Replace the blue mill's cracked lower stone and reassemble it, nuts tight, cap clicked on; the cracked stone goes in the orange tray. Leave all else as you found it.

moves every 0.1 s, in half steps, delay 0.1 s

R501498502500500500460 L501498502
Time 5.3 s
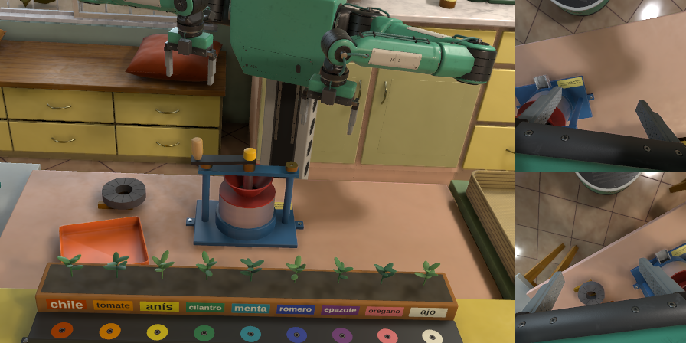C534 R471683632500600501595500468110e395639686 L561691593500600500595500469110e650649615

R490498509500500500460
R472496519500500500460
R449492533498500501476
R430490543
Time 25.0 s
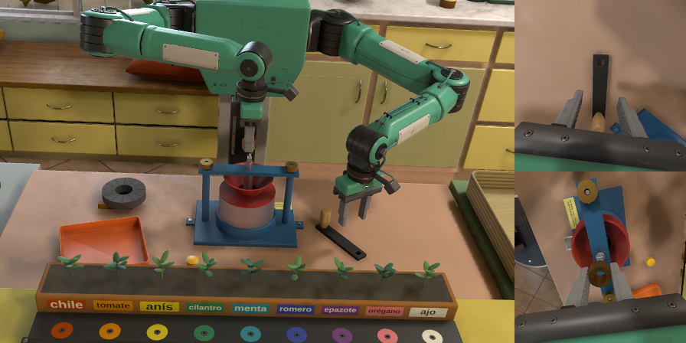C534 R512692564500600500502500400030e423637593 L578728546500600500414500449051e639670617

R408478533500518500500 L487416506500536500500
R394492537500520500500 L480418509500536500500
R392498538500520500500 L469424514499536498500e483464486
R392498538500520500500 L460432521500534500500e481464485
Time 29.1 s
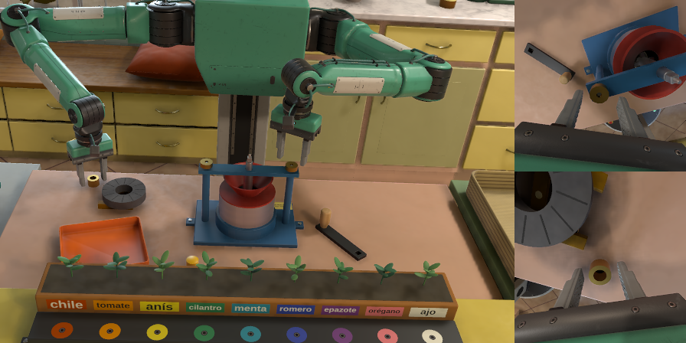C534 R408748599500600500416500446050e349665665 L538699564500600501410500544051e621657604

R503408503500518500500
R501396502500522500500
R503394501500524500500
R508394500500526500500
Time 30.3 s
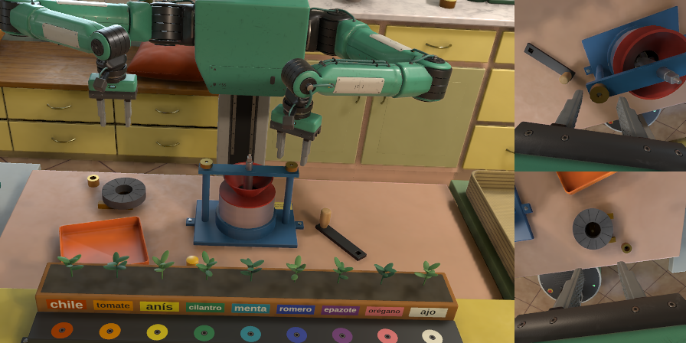C534 R431697588500600500400500495050e355650648 L538699564500600501410500544051e621657604

R598498457499526498500e564464404
R598498459499524498500e567464412
R596496459499524498500
R596498459499524498500
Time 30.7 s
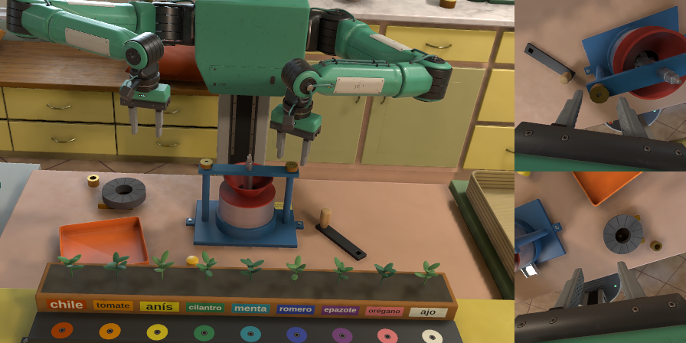C534 R452697579500600500401500514050e369642627 L538699564500600500410500544051e621657604

R596498457500524500500
R598498457500526500500
R596498459497526499500e587482437
R589502464497522499500
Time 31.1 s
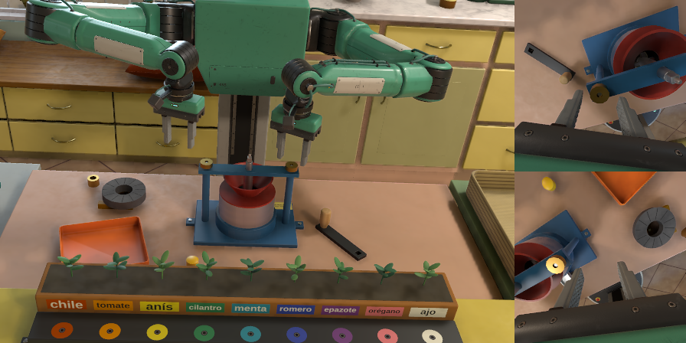C534 R473697569500600501406499533050e386638611 L539699564500600501410500544051e621657604

R576506468497520499500
R550514478500514500500
R522518491500506500500
R506512498
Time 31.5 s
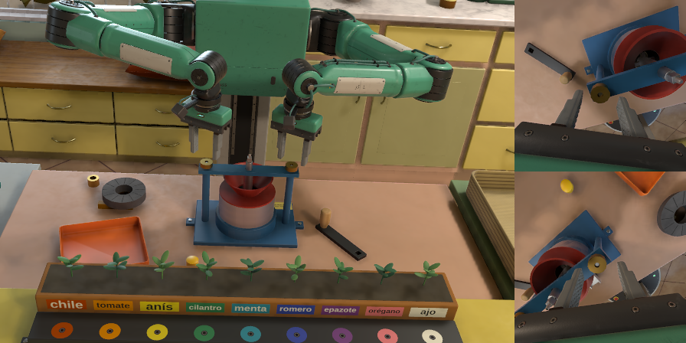C534 R487700563499600501411499545050e401636601 L539699564500600500410500544051e621657604

hold
hold
hold
hold
hold
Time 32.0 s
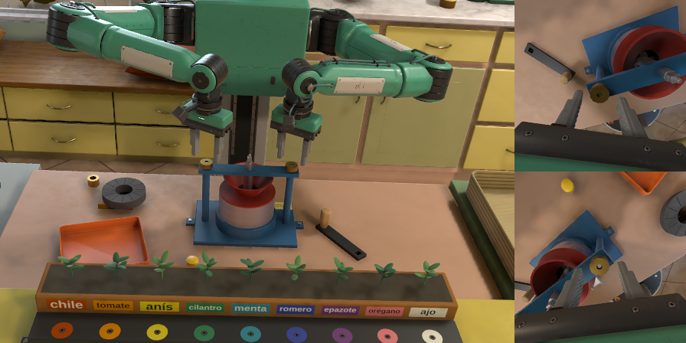C534 R487701563500600500411500545050e402637601 L539699564500600500410500544051e621657604

R501498502
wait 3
R501512502500502500500 L501512502498502501500
R501524502 L502524499
R501528502 L502526499
R500522500 L500520500
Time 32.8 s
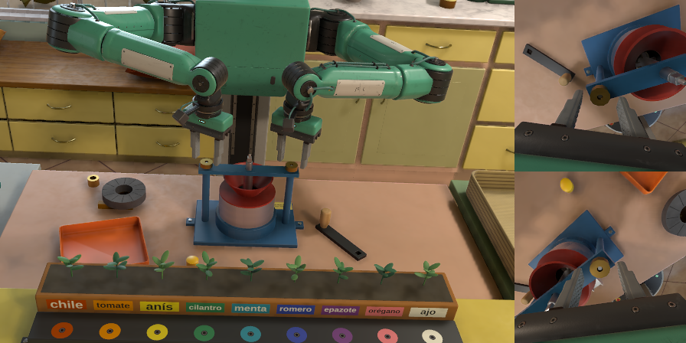C534 R487702563500600500411500545050e402639600 L539701564500600500411500545051e622659605

R501512502 L499512503
R499504503 L499504504
hold
L501500502
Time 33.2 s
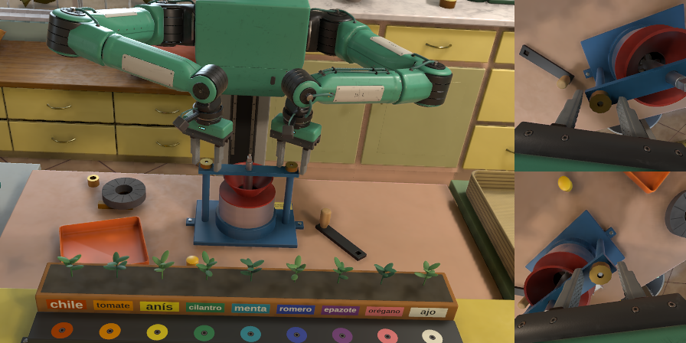C534 R487707563500600500411500546050e402640600 L539705564500600500411500545051e622661605

R501498502499500498460 L501500502500500500460
R501498502499500498460 L501498502500500500460
R501498502500500500460 L499498503500500500460
R501498502500500500471 L501498502500500500471
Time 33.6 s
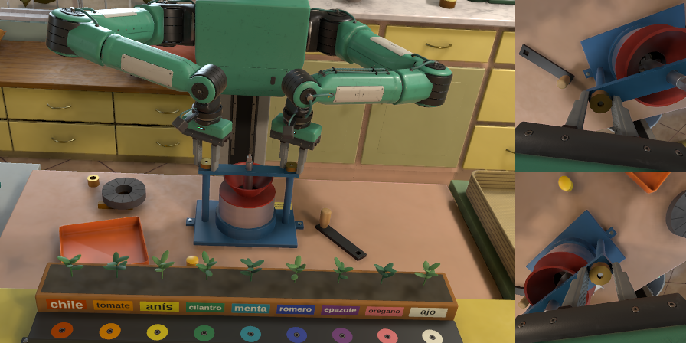C534 R487707563500600500411500546035e402640600 L539705564500600500411500545034e622661605

R501498502500492500500 L501498502500492500500
R501498502500454500500 L501498502500454500500e497494499
R501498502498412501500 L501498502500412500500
R499498503498394501500 L501498502500392500500
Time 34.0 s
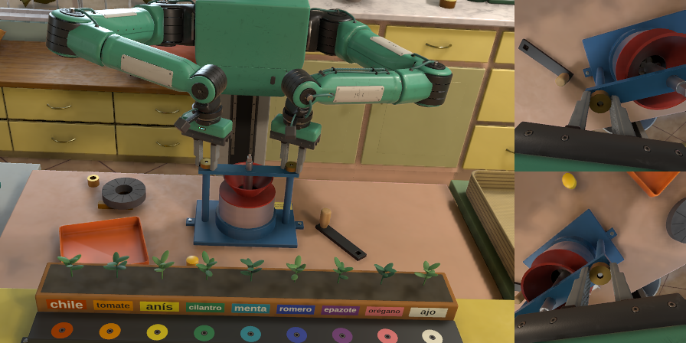C534 R487707563500600500408500539029e402641600 L539705564500600500408500539029e622660605

R499498503498390501500 L501498502500390500500e497496499
R499498503499390503500 L501498502499390498500
R499498503499390503500 L501498502499390498500e497494499
R499498503501390502500 L503498501499390498500
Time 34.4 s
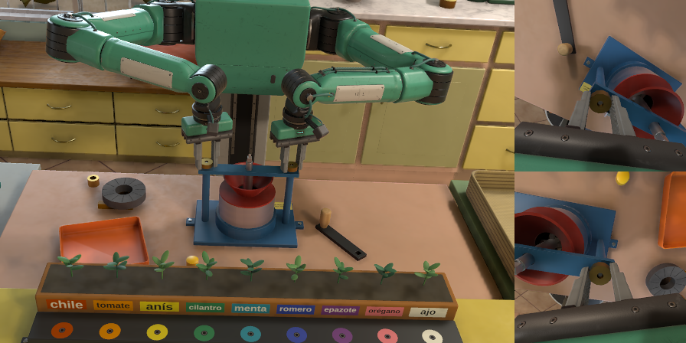C534 R487707563500600500407500462029e401644599 L539705564500600500408500462029e622659605

R499498503501390502500 L503498501499390498500e496490499
R499498503499390503500e502508499 L503498501499390498500
R499498503498390501500 L503498501499390498500
R499498503498390501500 L503498501501388497500
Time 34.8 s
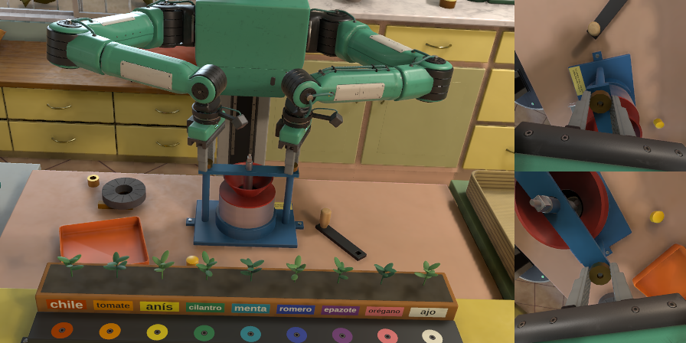C534 R487707563500600500475501403029e401647599 L539705564500600500476500403029e622657605

R499498503498390501500 L503498501501388497500
R499498503499390503500e503508497 L503498501500390500500e497492499
R499498503498390501500 L501498504500390500500
R499498503498388501500 L501498504500390500500
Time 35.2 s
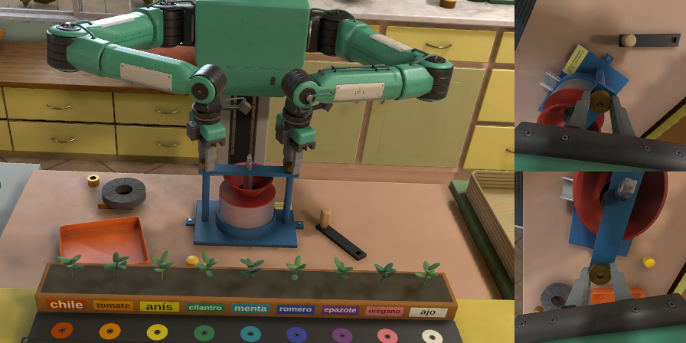C534 R488707563500600501554500416029e401649599 L539705564500600500556500417029e622656605

R499498503498388501500 L501498504502390499500e497496499
R499498503498390501500 L501498504502390499500
R499498503498390501500 L501498504502390499500
R499498503498390501500e502506499 L501498504500390500500e497490499
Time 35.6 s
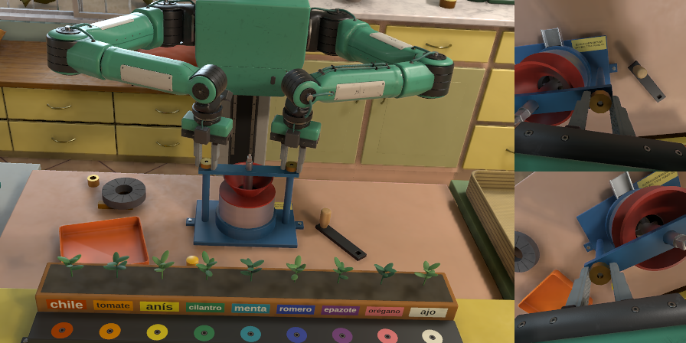C534 R488707563500600501599500484029e401652598 L539705564500600500599500485029e622655605

R499498503498390501500 L501498504500388500500
R499498503498390501500 L501498504500388500500
R499498503500396500514 L501498504502398499514e496490499
R499498503500436500500 L501498504502436499500
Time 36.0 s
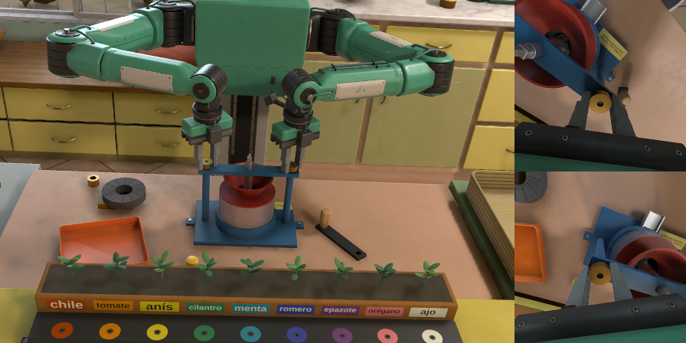C534 R488707563500600500584500554028e401653598 L539705564500600500583500555029e622653605

R499498503500478500500
hold
R501498502500508500500 L500498500500508500500
R501498502500546500500 L500498500498546501500
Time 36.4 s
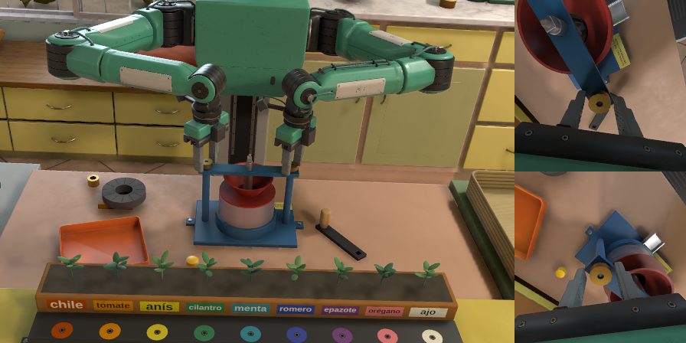C534 R487707563500600500557500582042e400654598 L539705564500600501557500582043e622652606

R501498502500588500500e506490498 L499498503498588501500
R501498502500606500500 L499498504500606500500
R501498502500610500500 L501498502500610500500
R501498502500610500500 L501498502500610500500e497510497
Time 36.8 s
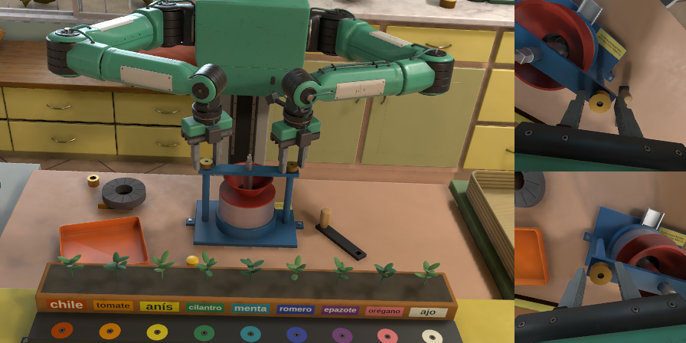C534 R487707563500600500587500549042e401652598 L539705564500600500586500550043e622653605

R501498502500610500500 L501498502500610500500
R499498503499610498500e501488502 L499498503500610500500
R499498503499610498500 L499500503500610500500e495504497
R501498502500610500500 L501498502500610500500
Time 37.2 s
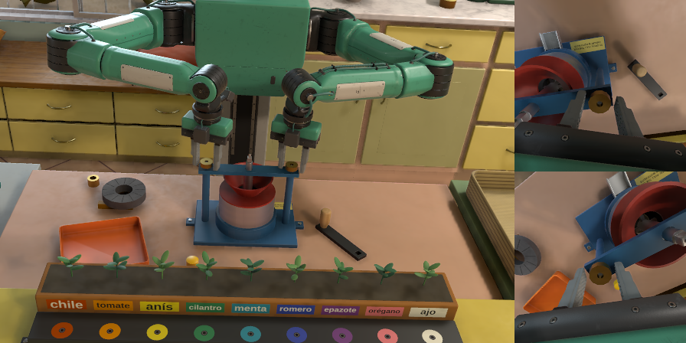C534 R487707563500600500591500459042e401650598 L539705564500600500592500461043e622656605

R501498502500610500500 L501496502500612500500
R501498502499610498500 L501498502500612500500
R501498502499610498500e503488501 L499500503500610500500e496506495
R501498502502610499500 L499498503500610500500
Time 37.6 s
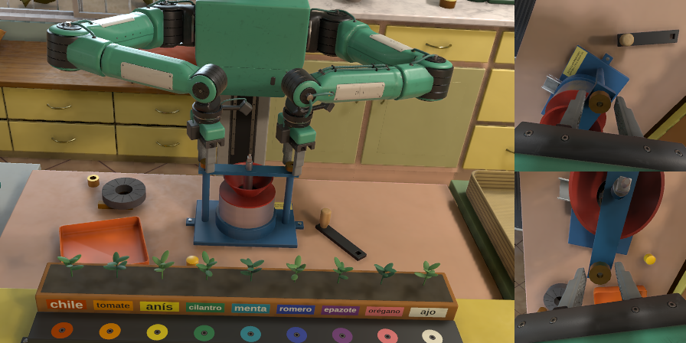C534 R487707563500600500532500405042e401649599 L539705564500600500532500405043e622657605

R501498504500610500500 L501498502500610500500
R501498502500612500500 L501500502500610500500e497504499
R499498503499610498500e503488501 L501498502501610502500
R499498503499610498500 L501496502501610502500
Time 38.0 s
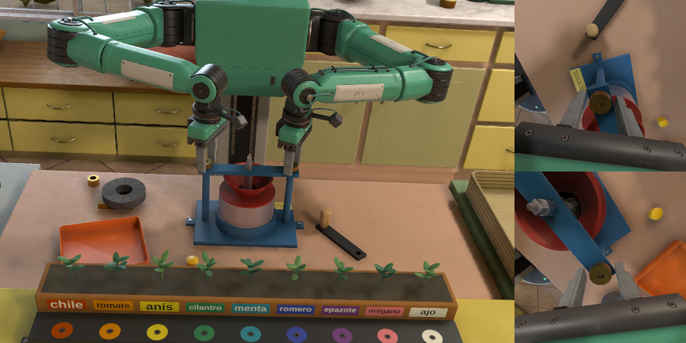C534 R488707563500600500451500413042e401646599 L539705564500600500452500412043e622658605

R501498504500610500500 L501498502500610500500
R501500502500610500500e508486500 L499500503500610500500
R500498500500610500500 L499498503498610501500
R499496503500610500500 L501498502498610501500e500502500
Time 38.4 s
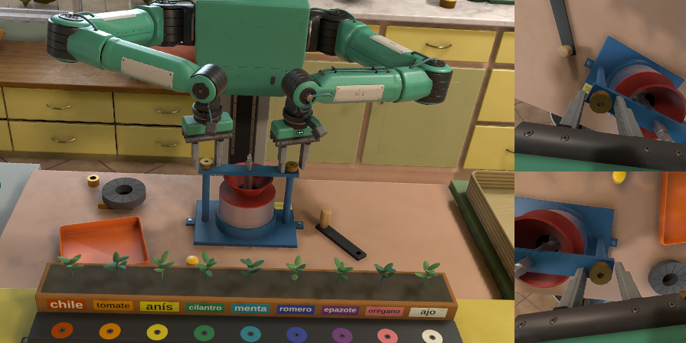C534 R487707563500600500403500477042e402643599 L539705564500600500403500476043e622659605

R501498504500610500500 L501498502500610500500
R501498504499610498500 L501498502500610500500
R501500502500604500500e508486500 L499498503501604502500
R498498501500564500500 L501498502500564500500
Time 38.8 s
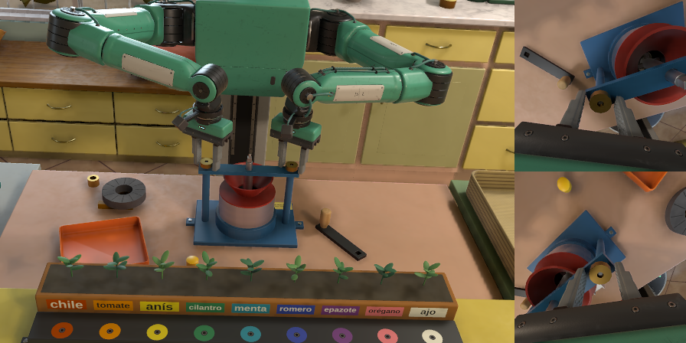C534 R488707563500600500418500557042e402640600 L539705564500600500417500556043e622660605

R501496502500522500500 L501498502500522500500
hold
R501498502500500500460 L499498503500500500460
R501500502500500500460 L501498502500500500460
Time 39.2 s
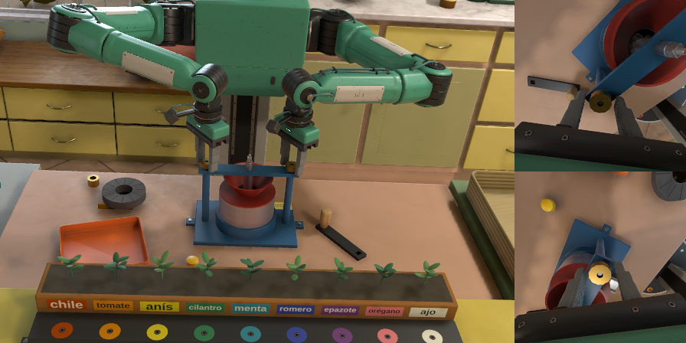C534 R487706563500600500437500578042e403638600 L539705564500600500436500577043e622661605

R499500503500500500468 L501498502500500500460
hold
hold
hold
R499500503500454500500 L501498502500454500500
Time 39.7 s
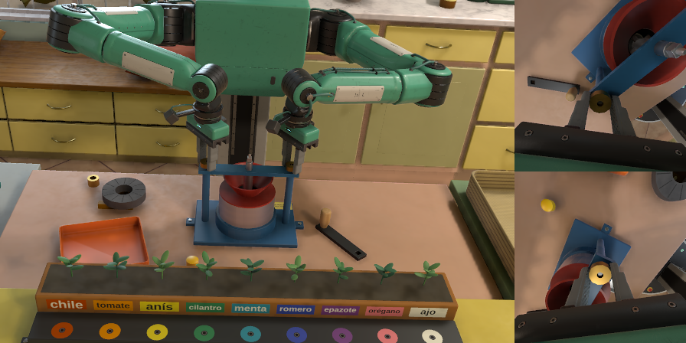C534 R487706563500600500437500578030e403638600 L539705564500600500437500577030e622661605

R499500503500408500500 L501498502500406500500e500496500
R499500503500390500500 L501498502500390500500
R499498503500388500500 L501498502500390500500
R500498500500390500500e501514497 L501498502499390498500e499494496
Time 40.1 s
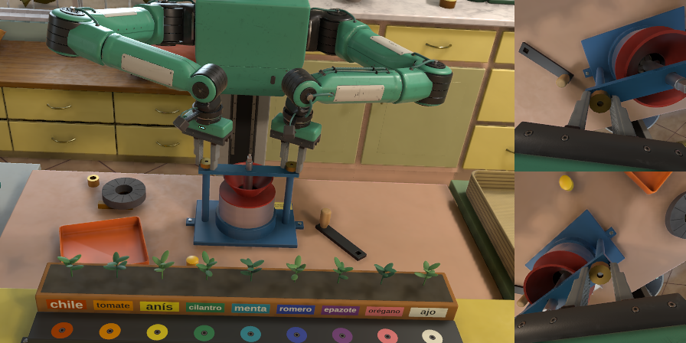C534 R487706563500600500410500544030e402641600 L539705564500600500409500542030e622660605

R500498500498390501500 L501498502499390498500
R500500500498390501500 L501498502499390498500
R500500500498390501500 L501498502499390498500e497494499
R500500500498390501500 L501498502499390498500
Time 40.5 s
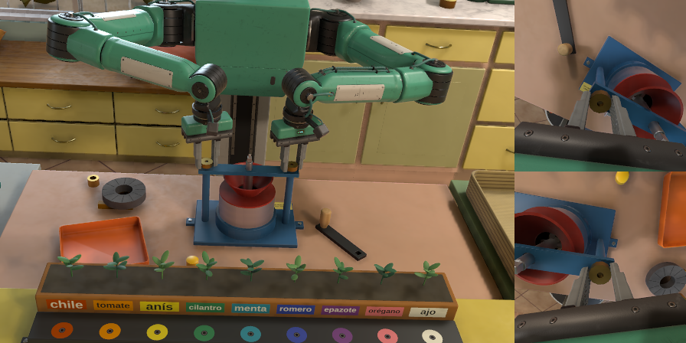C534 R487706563500600500411500454030e401644599 L539705564500600500412499452030e622660605

R501500502498390501500 L501498502499390498500e497492499
R501500502498390501500 L501498502501390497500
R501500502498388501500 L501498502501390497500e497494499
R501500502498388501500 L501498502502390499500
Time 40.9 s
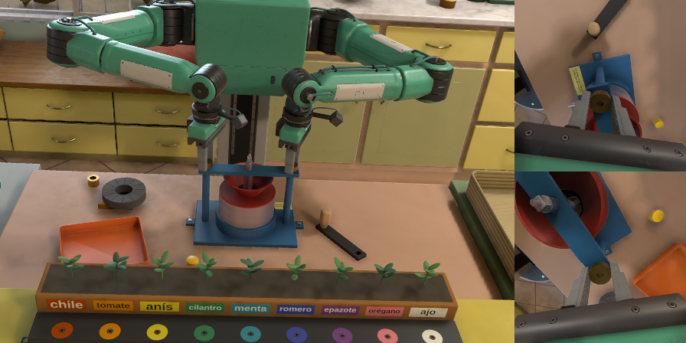C534 R487706563500600501474501403030e401647599 L539705564500600499476499403030e622658605

R501500502498390501500 L501498502502388499500e496490499
R501498502498390501500e503510497 L501498502502388499500
R501498502497390499500 L501498502502390499500
R501498502497388499500 L501498502502390499500
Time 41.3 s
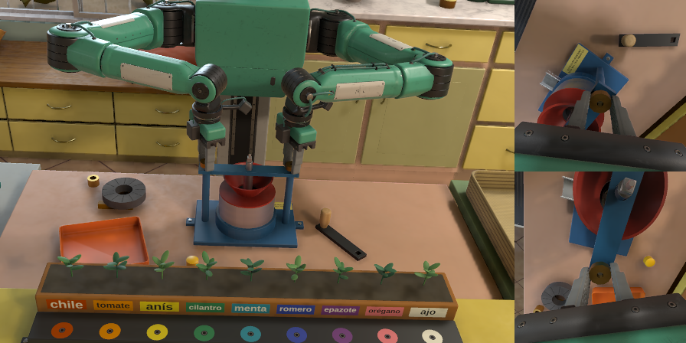C534 R487706563500600501554501416030e401650598 L539705564500600499556500417030e622655605

R499498503497388499500e498506501 L501498502502390499500
R499498503497390499500 L501498504500390500500
R499498503497390499500 L501498504500388500500
R499498503497390499500 L501498504500388500500e498490501
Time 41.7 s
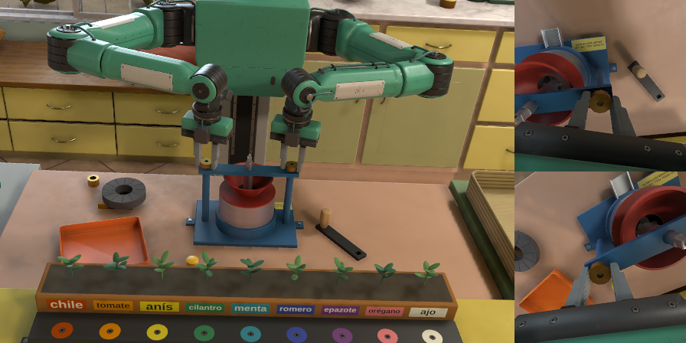C534 R488706563500600501599500484030e401651598 L539705564500600500599500485030e622655605

R499500503498390501500 L501498502500390500500
R499500503500390500500 L501498502500390500500
R499500503500396500513e501508497 L501498502500398500513
R497500503500436500500 L501500502500436500500
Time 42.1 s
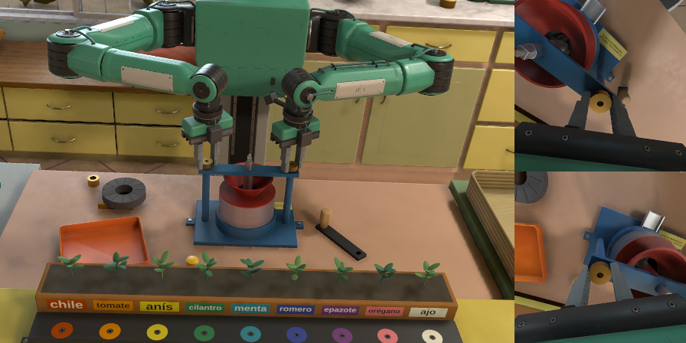C534 R488706563500600500578500562030e401654598 L539704564500600500578500563030e622653605

R499498503500478500500 L501500502500476500500
R501498502
R501498502500508500500 L501498502500508500500
R501498502500546500500 L501496504500548500500
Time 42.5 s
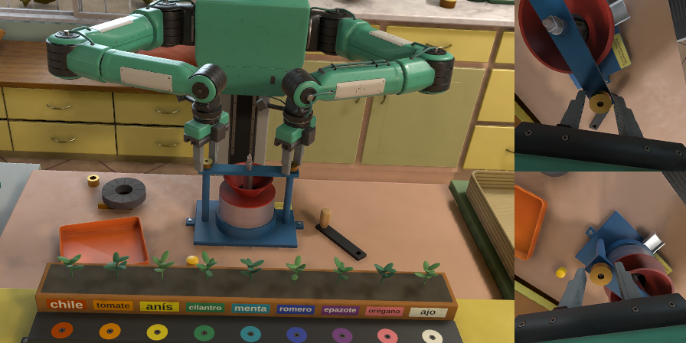C534 R487706563500600500557500582043e401654598 L539705564500600500556500583043e622652605

R501498502500588500500 L499498503500588500500
R501498502500606500500e503490501 L499498503500606500500e494504495
R501498502499610498500 L501498502500610500500
R501496502499610498500 L501498502500610500500
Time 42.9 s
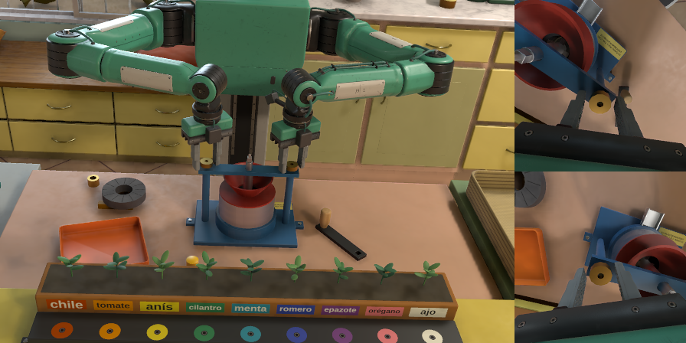C534 R487706563500600501587500549043e401653598 L539705564500600500586500551043e622653605

R499498503500610500500 L501500502500610500500
R501498502500610500500e504488499 L501498502500610500500e497508499
R501498504500610500500 L499498503500610500500
R501498504500610500500 L499498503500612500500
